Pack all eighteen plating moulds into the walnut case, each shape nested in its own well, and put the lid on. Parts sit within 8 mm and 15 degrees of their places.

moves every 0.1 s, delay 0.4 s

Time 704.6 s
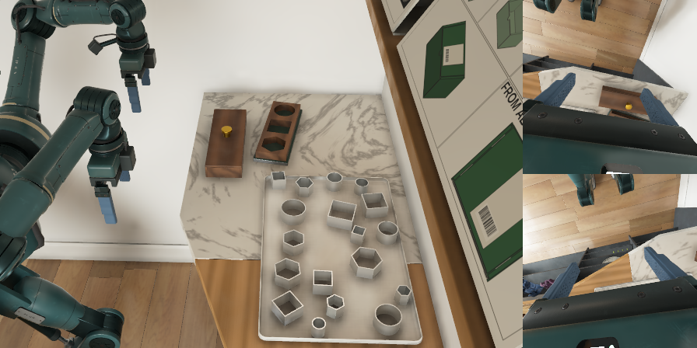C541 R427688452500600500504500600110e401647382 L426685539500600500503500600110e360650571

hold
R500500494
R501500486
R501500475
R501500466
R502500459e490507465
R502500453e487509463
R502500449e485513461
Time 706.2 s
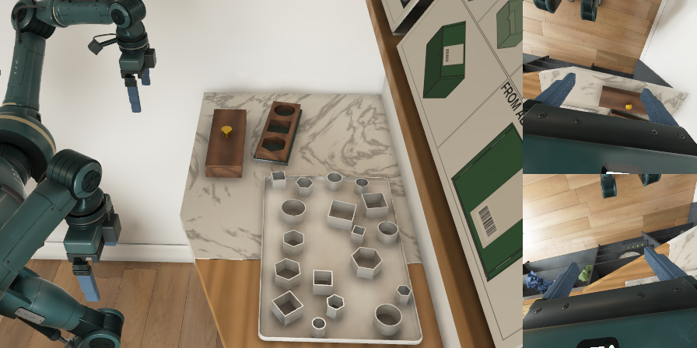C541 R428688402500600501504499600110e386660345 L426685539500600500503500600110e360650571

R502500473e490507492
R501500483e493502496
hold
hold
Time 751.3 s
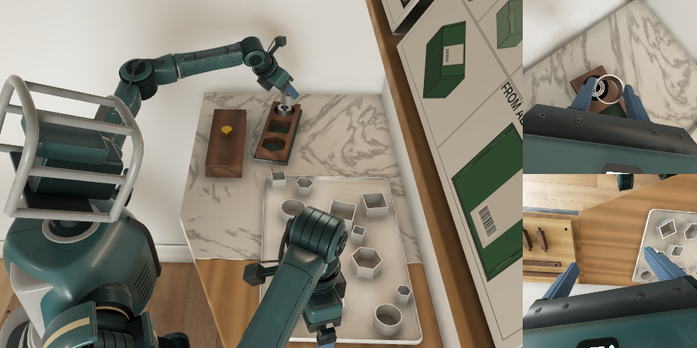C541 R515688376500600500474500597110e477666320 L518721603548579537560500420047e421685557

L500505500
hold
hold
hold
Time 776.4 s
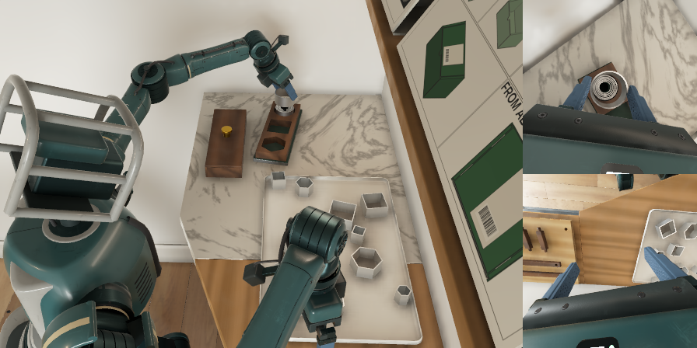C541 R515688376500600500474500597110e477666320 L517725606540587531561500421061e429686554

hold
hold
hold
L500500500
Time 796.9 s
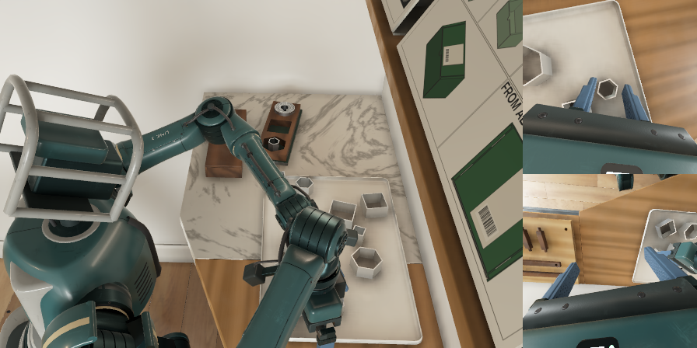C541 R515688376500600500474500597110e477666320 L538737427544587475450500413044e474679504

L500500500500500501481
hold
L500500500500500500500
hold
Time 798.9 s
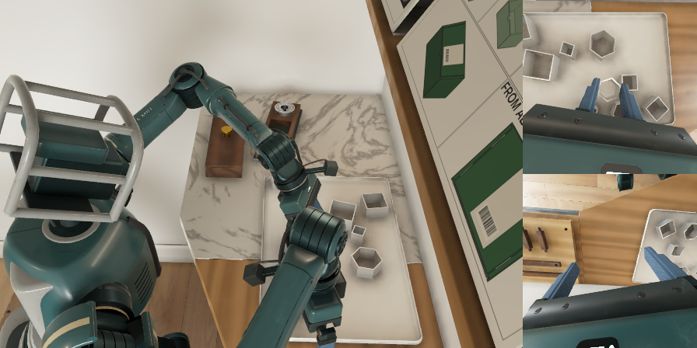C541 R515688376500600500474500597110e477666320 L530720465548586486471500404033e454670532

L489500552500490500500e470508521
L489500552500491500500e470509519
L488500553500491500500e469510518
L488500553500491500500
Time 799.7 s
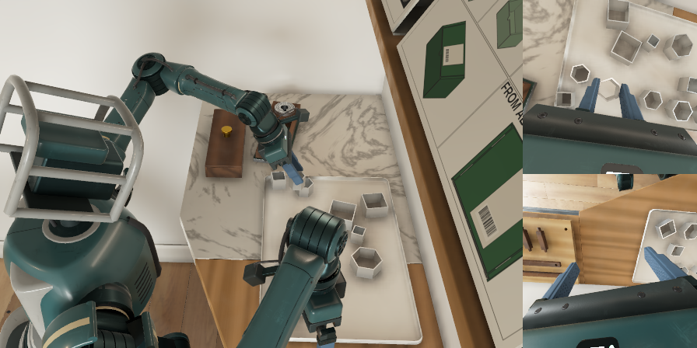C541 R515688376500600500474500597110e477666320 L520719511550587499499499400033e427678553

L489500548500491500500e480507505
L490499543501492500500e484507504
L491500540501493500500e487506503
L492502536500494500500
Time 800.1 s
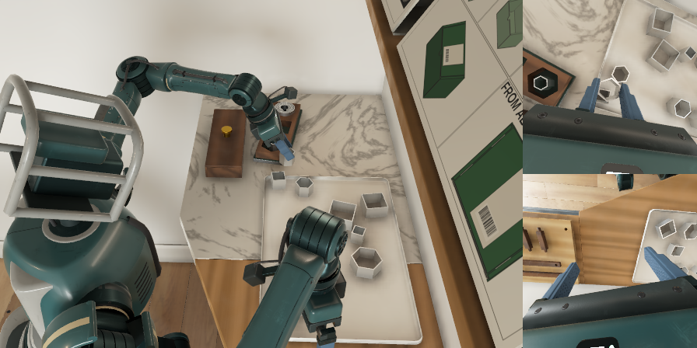C541 R515688376500600500474500597110e477666320 L515720534549587506513500401033e417683557

L493503531500494500500
L495507525500495500500
L496511519501497500500
L497514512501498500500
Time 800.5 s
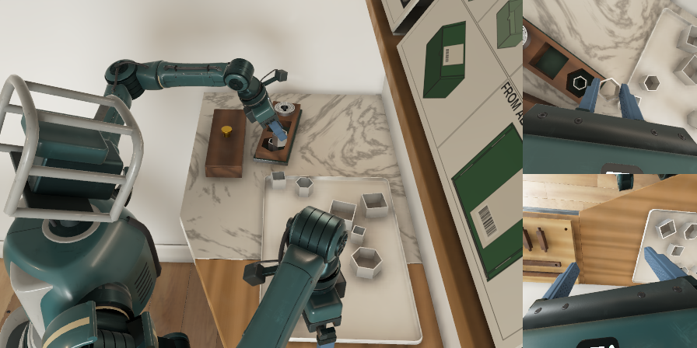C541 R515688376500600500474500597110e477666320 L511720553548587512525500403033e411686559

L498514507
L499510503500499500500
L500507501
L500504500
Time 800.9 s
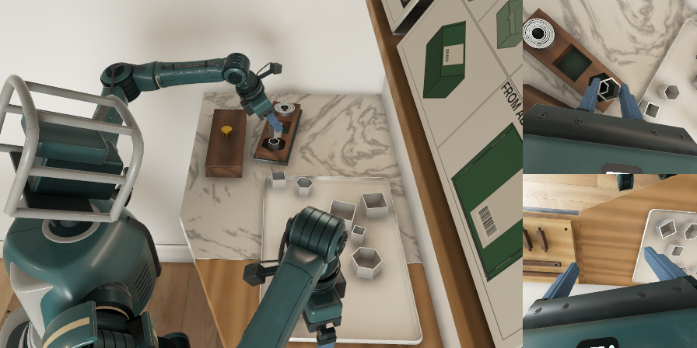C541 R515688376500600500474500597110e477666320 L509723563547587515530500405033e408689559

hold
hold
L500500499
L500502498
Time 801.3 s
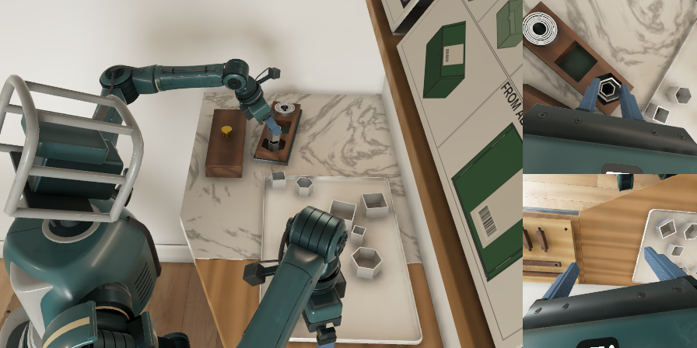C541 R515688376500600500474500597110e477666320 L508727564547587516531500405033e408690560

L501504498
L501506499
L500506499
L499505500500501500500
L499505501
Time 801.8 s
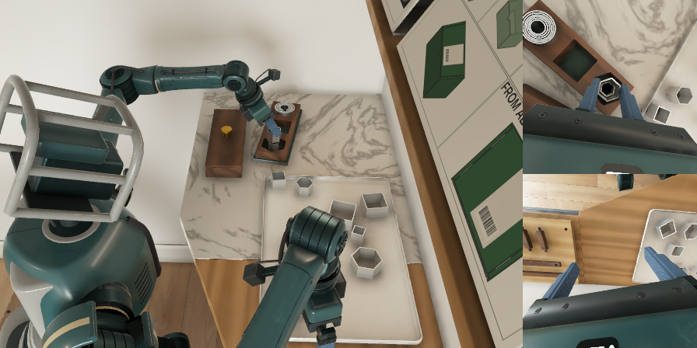C541 R515688376500600500474500597110e477666320 L508728564547587516531500405033e408690560

L500506501
L500506500
L500506500
L500506500
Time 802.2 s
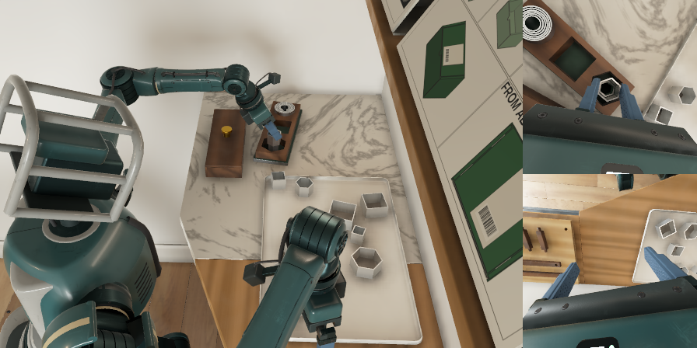C541 R515688376500600500474500597110e477666320 L508731563547587516531501405033e408691560

L500506500
L500505500
L500505500
L500506499
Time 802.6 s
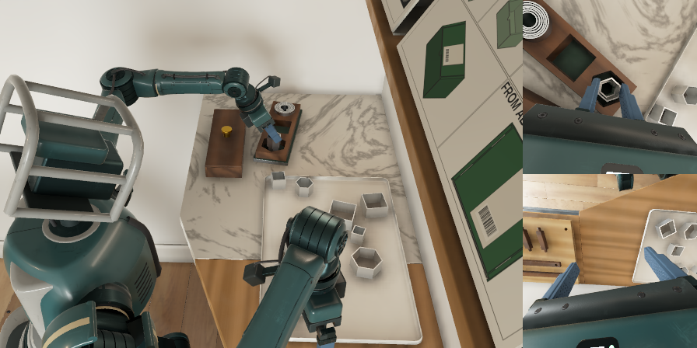C541 R515688376500600500474500597110e477666320 L508733564547587516531500405033e408692560

L500506499
L500505500
hold
L500501500
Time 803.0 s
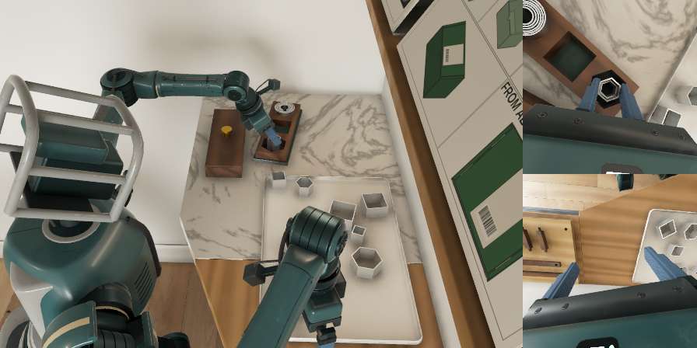C541 R515688376500600500474500597110e477666320 L508736564547587516531501405033e407692560

hold
hold
L500500500499501500510
L500500500499501500506
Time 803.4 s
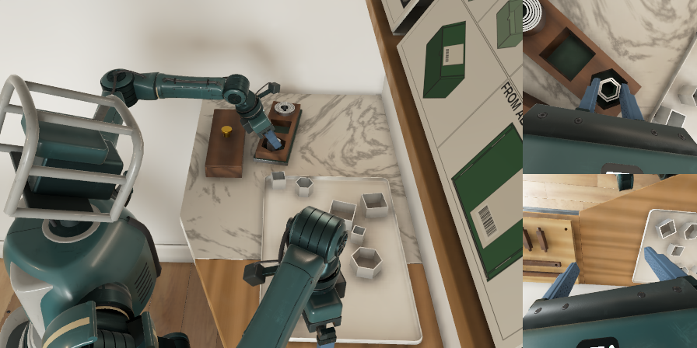C541 R515688376500600500474500597110e477666320 L508737564547587516531501405033e407693560

L500500500500500500500
hold
L500494500
L500483500e500493499
L505477490500503499511e505489498
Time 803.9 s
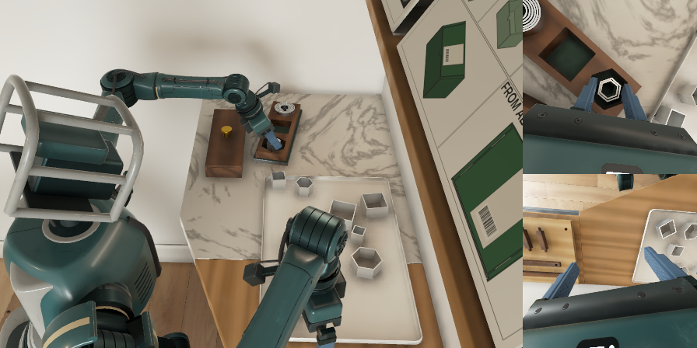C541 R515688376500600500474500597110e477666320 L508738564547587515530500405039e407693560

L513480473500508500500
L519488460500511500500
L523495452500514500500
L524499450500515500500
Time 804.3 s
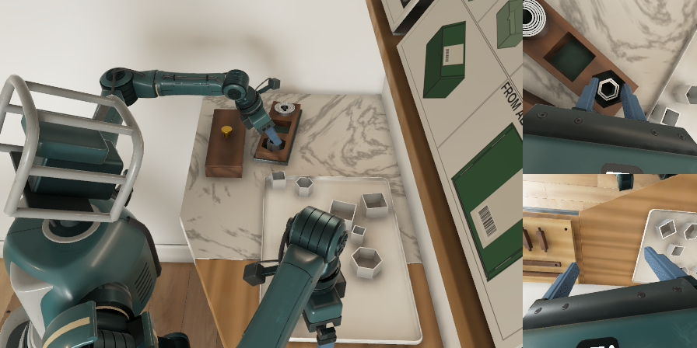C541 R514688376500600500474500597110e477666320 L509731562548587514528500404042e408690560

L524500449500515500500e527490493
L522502452499514499500e526490492
L520504457499512499500
L515509467500509500500
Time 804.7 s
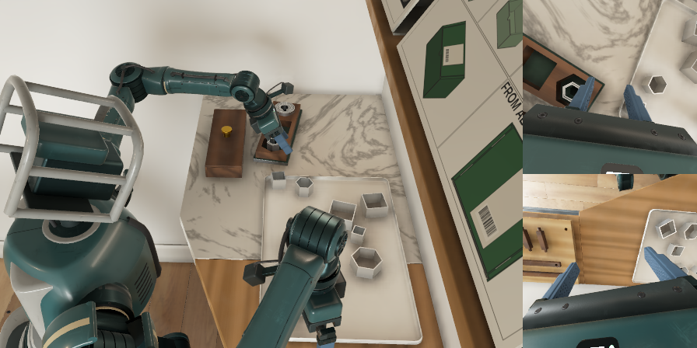C541 R514688376500600500474500597110e477666320 L518728542549587505509500400050e418686557

L509513480500506500500
L505512491
L502506497
hold
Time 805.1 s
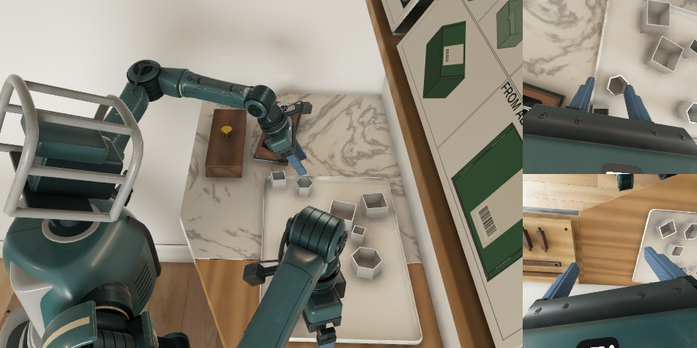C541 R515688376500600500474500597110e477666320 L526730524550587496491500400050e429683554

hold
L499500501500501500500
hold
L500500500
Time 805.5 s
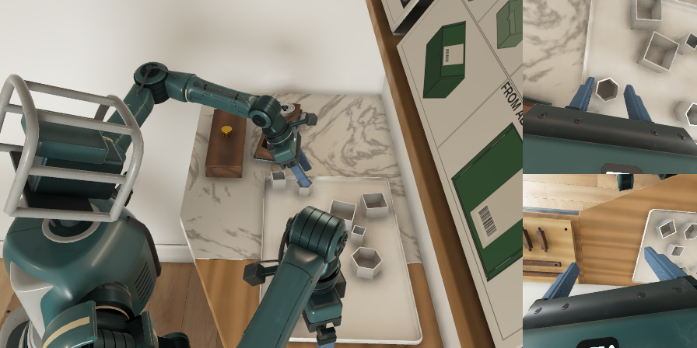C541 R515688376500600500474500597110e477666320 L528734521550587494489500401050e431684553

L500504500
L500511500500499500500
L499514500
L499513500
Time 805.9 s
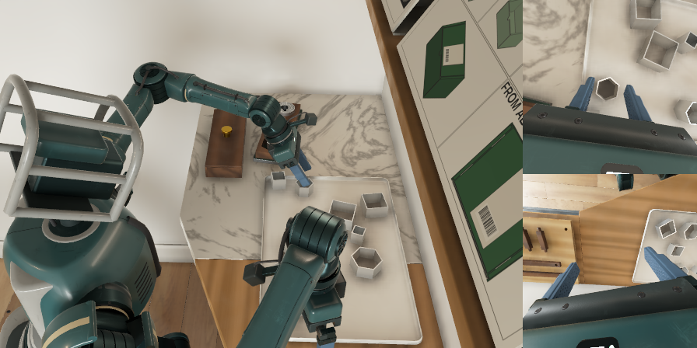C541 R515688376500600500474500597110e477666320 L528734521550587494488500401050e431684553

L500508500
hold
L500500500
L500500500500500500481
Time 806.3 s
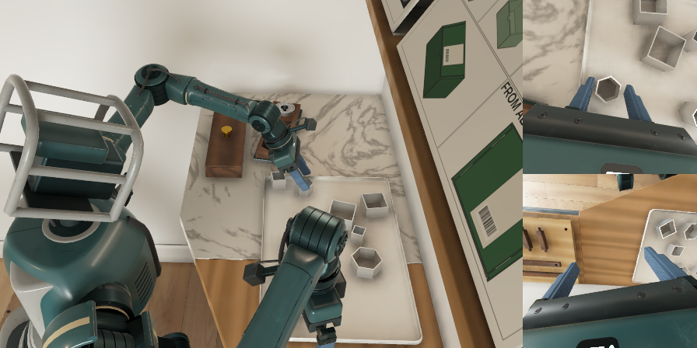C541 R515688376500600500474500597110e477666320 L527739521550587494489500401050e431686554

hold
hold
hold
L500497500
L500485500
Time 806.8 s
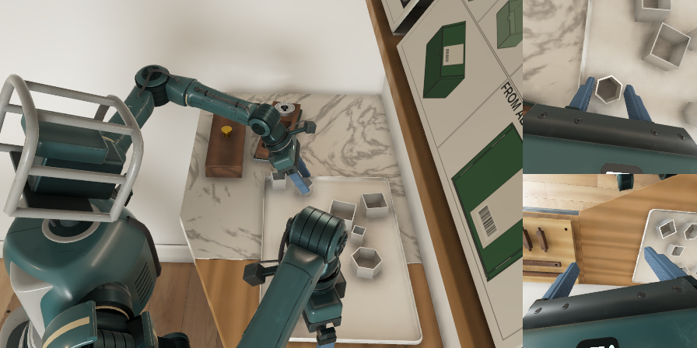C541 R515688376500600500474500597110e477666320 L528739521550587494489500401046e431687554

L500471501e498489498
L498460505500499500500e494484498
L495456512500496500500
L488468527500492500500
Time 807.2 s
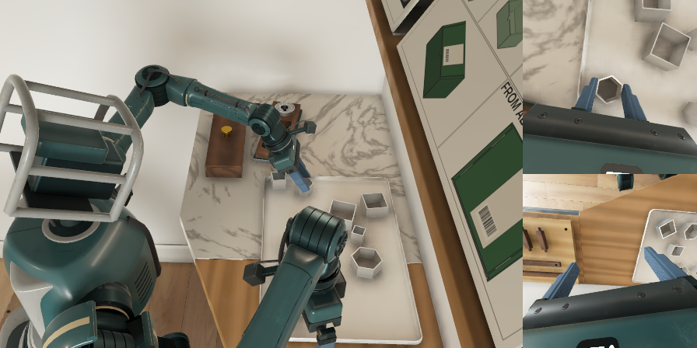C541 R515688376500600500474500597110e477666320 L527738521550587494489500401040e431686554

L481484541500488500500
L478495547500486500500
L479499545500487500500e475506507
L481500542501488501500e478504505
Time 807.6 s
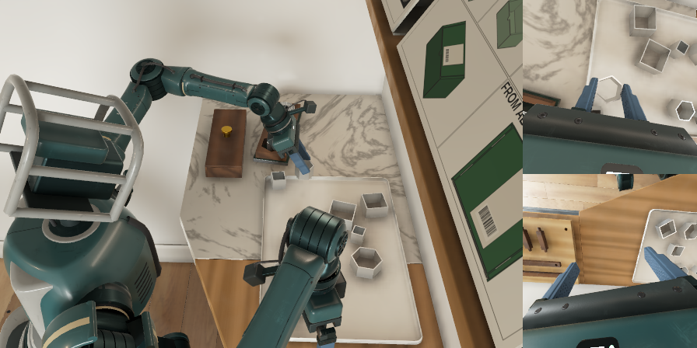C541 R515688376500600500474500597110e477666320 L526722525550586496493500400040e427681554

L482500539500489501500
L484502535500490500500
L486503531500491500500
L489507524500492500500
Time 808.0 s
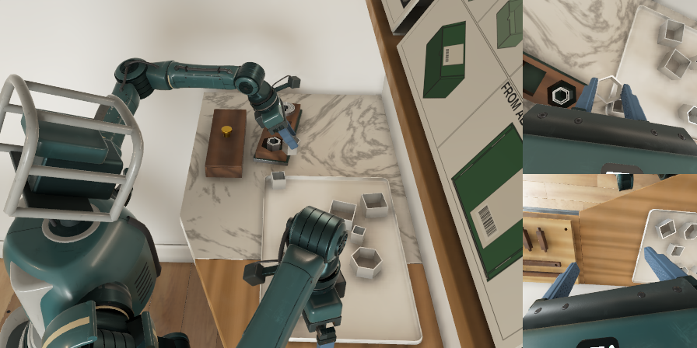C541 R515688376500600500474500597110e477666320 L517719545550586506512499401040e416684557

L491511518501494500500
L494514511501497500500
L497514506500498500500
L499511503
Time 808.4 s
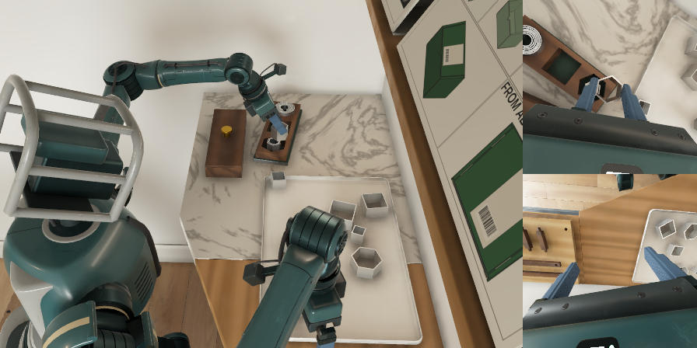C541 R515688376500600500474500597110e477666320 L510720559548587512526499404040e410687559

L500508501
hold
hold
hold
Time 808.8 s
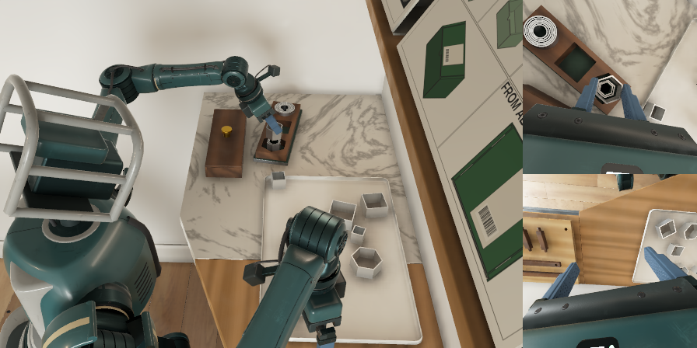C541 R515688376500600500474500597110e477666320 L508726564548587515531500405040e408690560

L500501500
L500503499
L500505499
L500506500
L500506500
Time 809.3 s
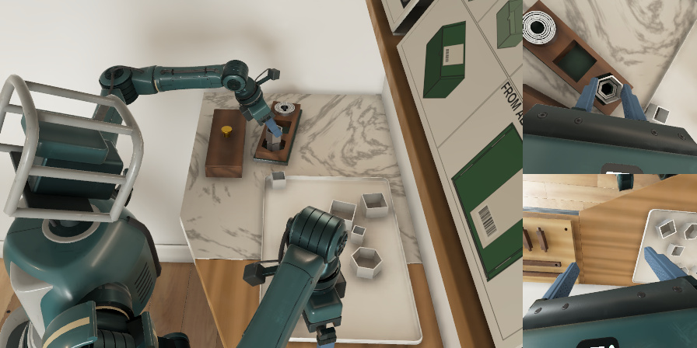C541 R515688376500600500474500597110e477666320 L508727564548587515531500405040e408690560

L500506500
L500506501
L500506501
L499506500
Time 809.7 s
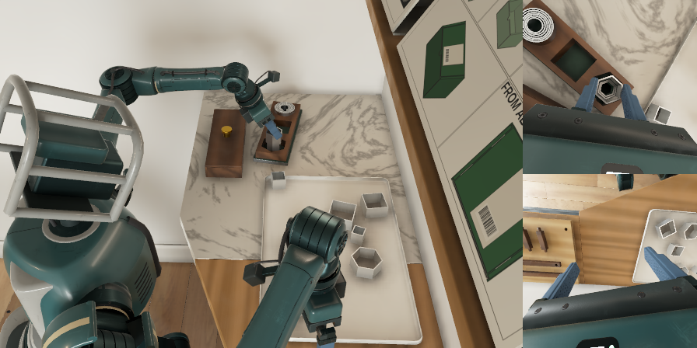C541 R515688376500600500474500597110e477666320 L508730564548587515531500405040e407691560

L499506500
L500505500
L501505500
L500506499
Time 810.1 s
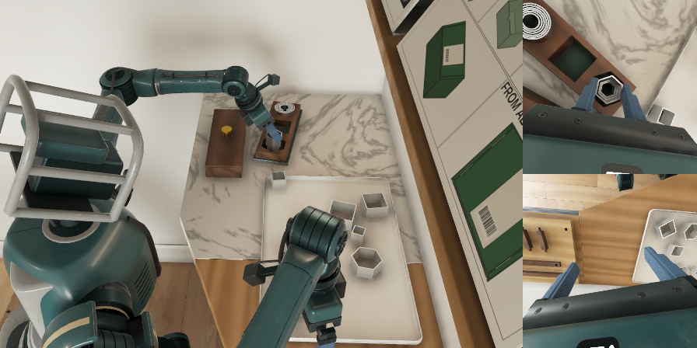C541 R515688376500600500474500597110e477666320 L508732564548587515531500405040e407692560

L500506499
L500506500
L500505500
L500504500e498498500
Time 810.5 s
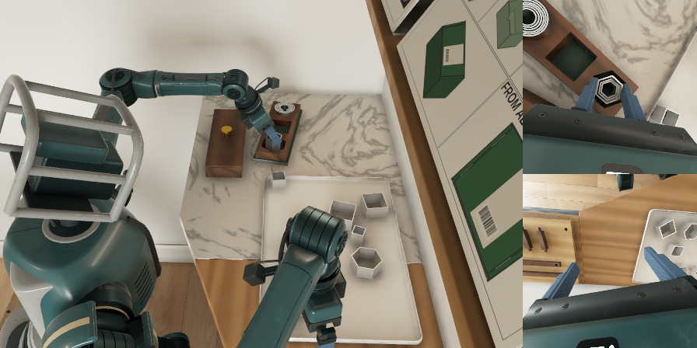C541 R515688376500600500474500597110e477666320 L508735564548587515531500405040e407692560

L500502500e499498500
Le499499500
hold
hold
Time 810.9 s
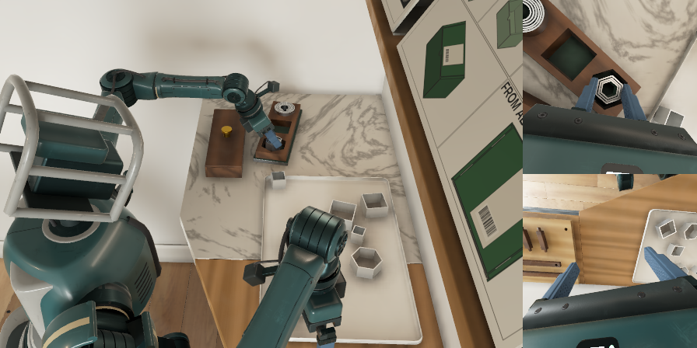C541 R515688376500600500474500597110e477666320 L508737564548587515531500405040e407692560

L500500500500500500510
L500500500500500500507
hold
hold
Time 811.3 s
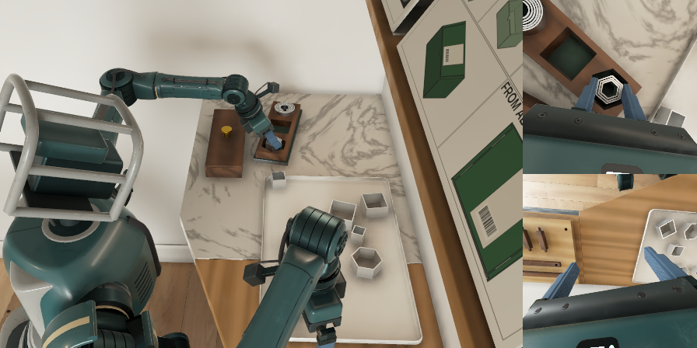C541 R515688376500600500474500597110e477666320 L508737564548587515531500405040e407692560

L500495500
L500484500
L501477491500503500511
L504480473500508500500
L506487457500512500500
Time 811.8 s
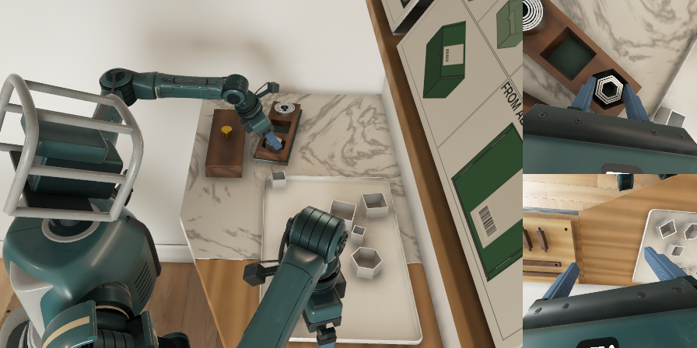C541 R515688376500600500474500597110e477666320 L508737564548587515531500405047e407692560

L507494448500514500500e509492498
L507499445500515500500e512490497
L507500445500516500500e515492497
L506500445500516500500e518491496
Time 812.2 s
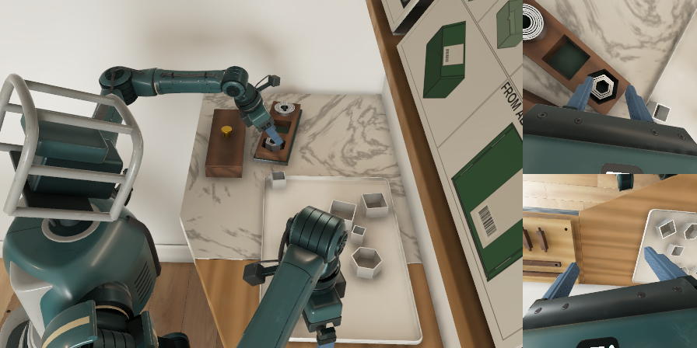C541 R515688376500600500474500597110e477666320 L509729556549586512524500403058e409690560

L506500445500516501500e520490495
L506500445500516500500e523490493
L507501444499516500500e525491492
L506500444499516500500e528491490
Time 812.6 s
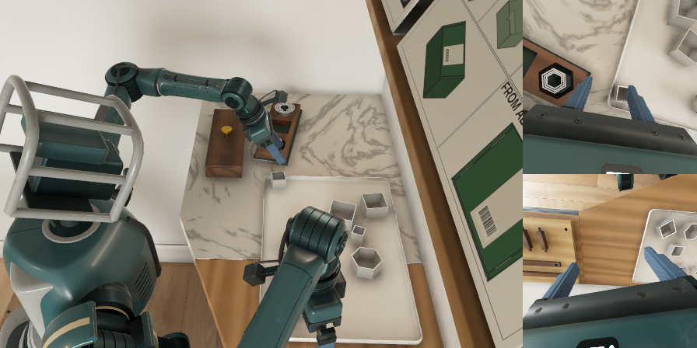C541 R515688376500600500474500597110e477666320 L512728532550586501501500400058e415686558

L506500445500516500500e529490488
L506500445500516500500e530490486
L506500445500516500500e531491484
L505503449499515500500
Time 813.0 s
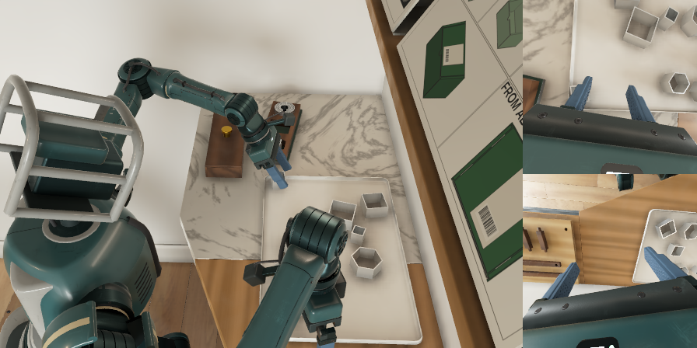C541 R515688376500600500474500597110e477666320 L515728508549587489477500403058e426681554

L505508456499513500500
L504514467499509500500
L502518482500505500500
L500515493
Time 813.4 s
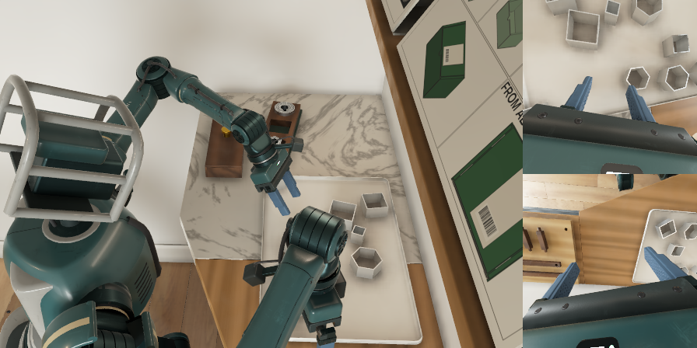C541 R515688376500600500474500597110e477666320 L517729484544587478455501411058e439678547

L500508498
L500502500
hold
hold
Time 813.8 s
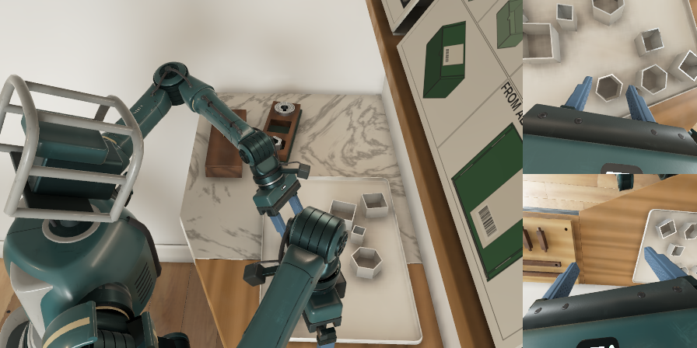C541 R515688376500600500474500597110e477666320 L518735472541587473445500417058e446680544

hold
L500504500500500498500
L501508500501500497500e500500500
L501508500e501498499
L500506499
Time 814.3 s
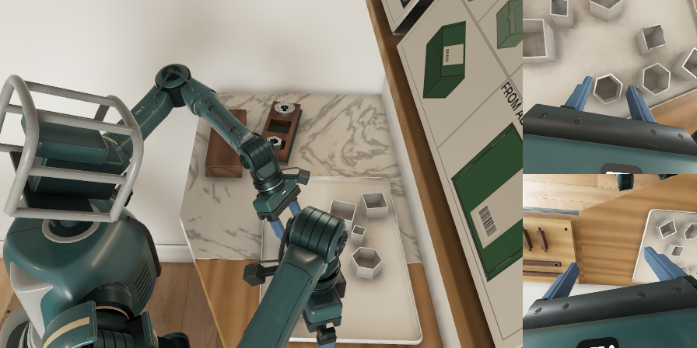C541 R515688376500600500474500597110e477666320 L518736472541587473445500417058e446680544

hold
hold
L500500500
L500500500500500500480
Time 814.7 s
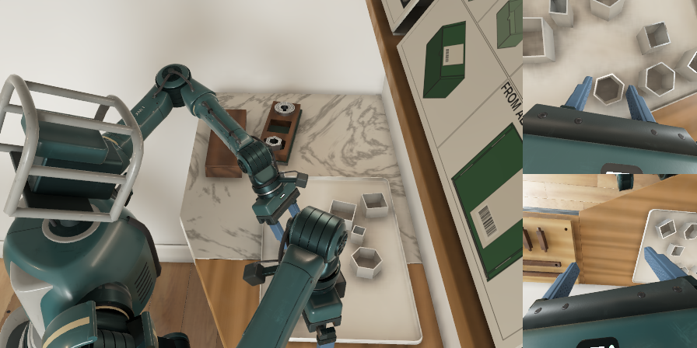C541 R515688376500600500474500597110e477666320 L518739472544586473445502417058e446680544

hold
hold
hold
hold
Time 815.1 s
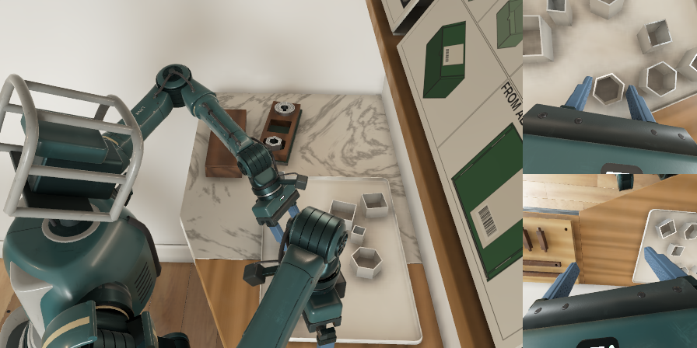C541 R515688376500600500474500597110e477666320 L518739472544586473445502417056e446680544

hold
L500493500
L500479500
L500465503500499500500
L500456508500497500500
